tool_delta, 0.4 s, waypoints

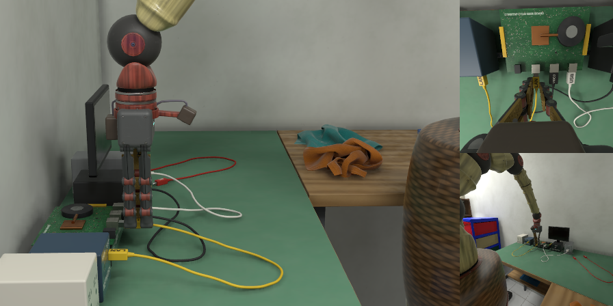R -146 371 1009, -1 100 -1, -6 0 100, 13. Base. Camera 432, 0 26 97, 100 0 0

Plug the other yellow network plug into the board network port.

R521500498500501500487 B500500500
